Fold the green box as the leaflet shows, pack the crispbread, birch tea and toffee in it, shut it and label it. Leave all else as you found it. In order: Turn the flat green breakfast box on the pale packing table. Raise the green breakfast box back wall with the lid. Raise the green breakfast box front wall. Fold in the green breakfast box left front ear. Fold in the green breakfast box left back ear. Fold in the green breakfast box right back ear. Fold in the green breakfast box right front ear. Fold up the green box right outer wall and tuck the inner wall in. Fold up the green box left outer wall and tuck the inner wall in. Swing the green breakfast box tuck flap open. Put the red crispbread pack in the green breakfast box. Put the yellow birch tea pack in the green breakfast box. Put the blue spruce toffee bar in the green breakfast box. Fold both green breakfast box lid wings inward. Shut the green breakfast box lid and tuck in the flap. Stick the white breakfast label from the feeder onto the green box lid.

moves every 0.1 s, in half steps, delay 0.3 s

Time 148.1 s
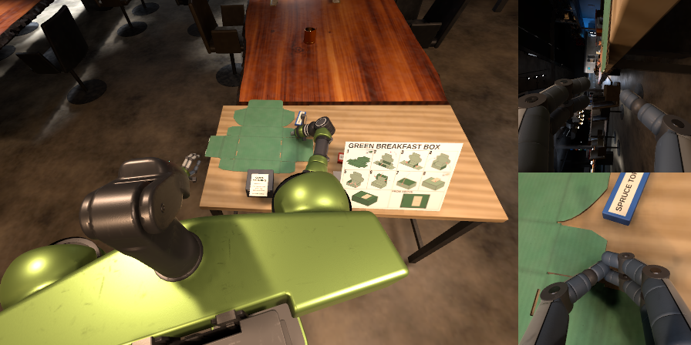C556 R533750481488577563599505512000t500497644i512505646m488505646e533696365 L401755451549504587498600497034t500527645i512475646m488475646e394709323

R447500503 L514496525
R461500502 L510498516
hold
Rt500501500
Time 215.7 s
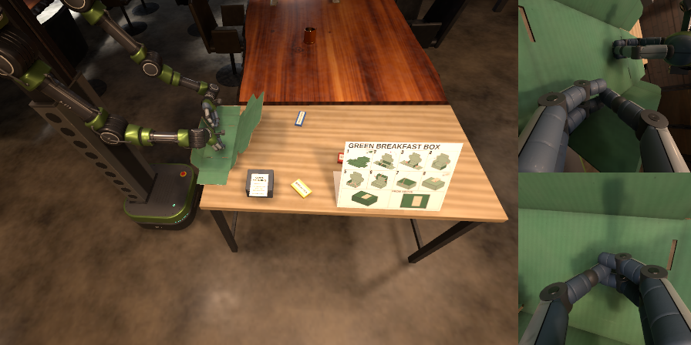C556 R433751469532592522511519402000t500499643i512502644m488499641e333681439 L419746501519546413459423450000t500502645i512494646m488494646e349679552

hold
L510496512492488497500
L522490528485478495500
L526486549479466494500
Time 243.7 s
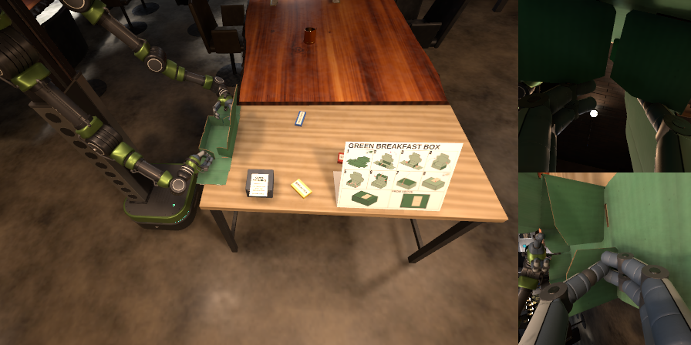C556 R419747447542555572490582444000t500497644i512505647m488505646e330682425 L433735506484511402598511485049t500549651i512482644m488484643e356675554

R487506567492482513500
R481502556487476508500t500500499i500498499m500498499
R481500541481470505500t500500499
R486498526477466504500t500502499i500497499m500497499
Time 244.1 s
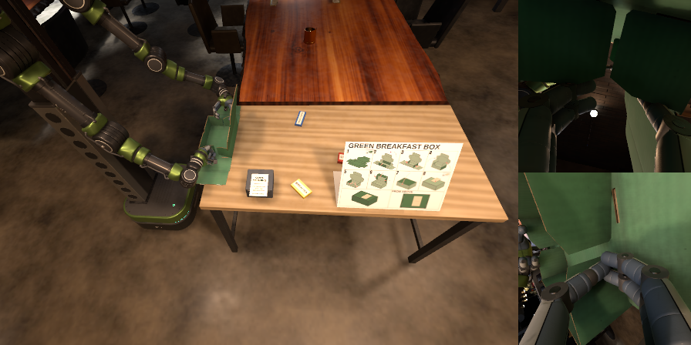C556 R421749458521565573484576437000t500498645i512505647m488505646e338679427 L433735506484511402598511485048t500548651i512482644m488484643e356675554

R489498518479468503500t500506498i500495498m500494498
R497500508492488501500t500501499i500498499m500498499
R505502495506510499500t500499500i500499500
R513504484519528497500t500499500
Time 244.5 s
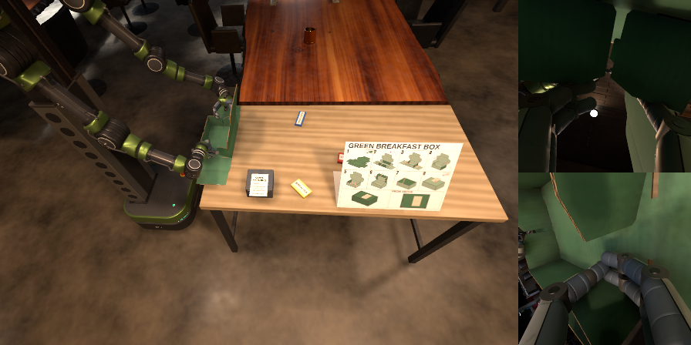C556 R418749464509572569491570429000t500497645i512505646m488505646e338679429 L433735506484511402598511485049t500549651i512482644m488484643e356675554

R516504474525536498500t500502499i500498499
R518500452521532497500
R520496428514522498500
R513488409
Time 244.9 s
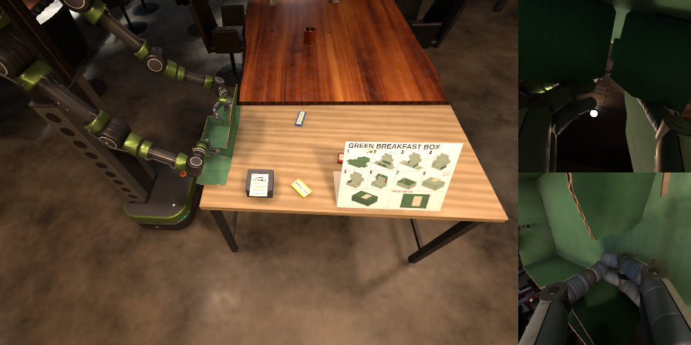C556 R418749463511571570490571430000t500496645i512505647m488505646e338679429 L433735506484511402598511485049t500549651i512482644m488484643e356675554

R506482406
R499486431500502500500
R500492464
hold
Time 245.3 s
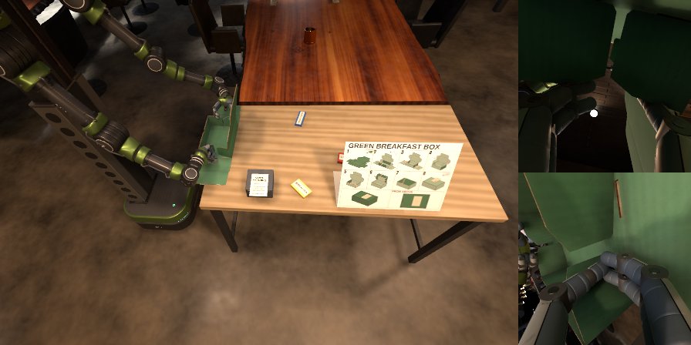C556 R421748452521564574483577438000t500496644i512504646m488505646e339677423 L433735506484511402598511485049t500549651i512482644m488484643e356675554

hold
hold
R499494484492498488500
R498486465484498477500
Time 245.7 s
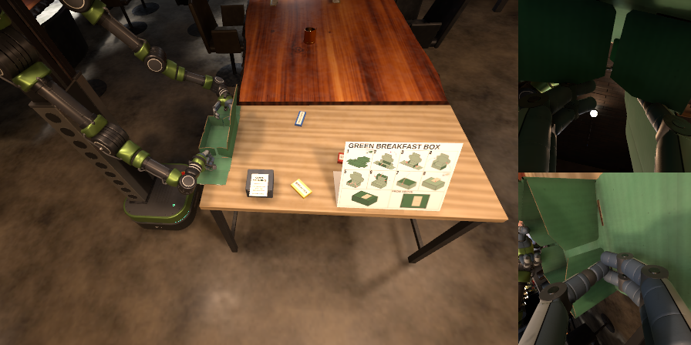C556 R421746445521564574483577438000t500496644i512504646m488505646e339677421 L433735506484511402598511485049t500549651i512482644m488484643e356675554

R494480450475496467500
R493478444472496463500
R493476442470494462500
R493476444470494461500
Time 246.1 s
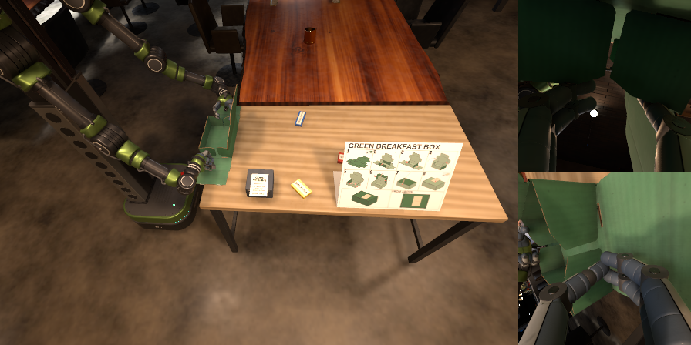C556 R420745442524566571487575435000t500496644i512504646m488505646e337678421 L433735506484511402598511485048t500548651i512482644m488484643e356675554

R493476446470494462500
R492476450470492462500
R490476454467490464500
R489476458467490466500
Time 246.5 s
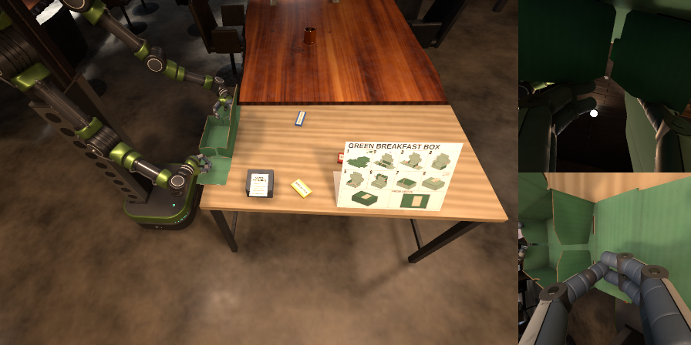C556 R419741433538570560505564423000t500496644i512504646m488505646e329682423 L433735506484511402598511485049t500549651i512482644m488484643e356675554

R488476463467488468500
R487474467465488468500
R489474472465486470500
R488476476465484470500
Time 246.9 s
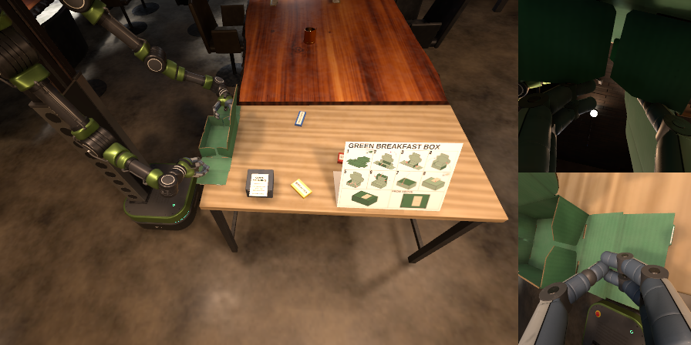C556 R418737424550571549521546413000t500496644i512504646m488505646e322684424 L433735506484511402598511485049t500549651i512482644m488484643e356675554

R491480480464482472500
R490484484464482474500
R494484489462482473500
R495486495462480475500
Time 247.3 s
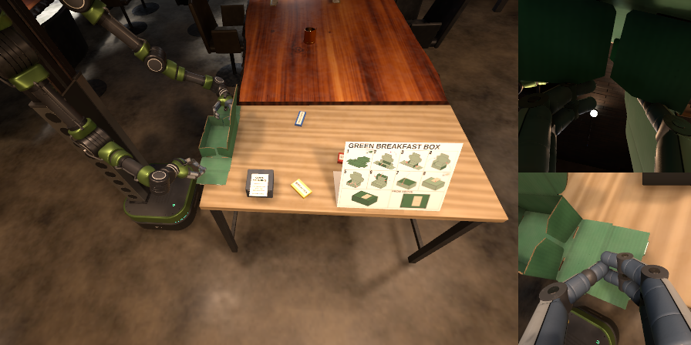C556 R415732418561569538536519409000t500496644i512504646m488505646e316686427 L433735506484511402598511485049t500549651i512482644m488484643e356675554

R496488499463478478500
R498492502463476480500
R497494504463476480500
R499496504463474480500
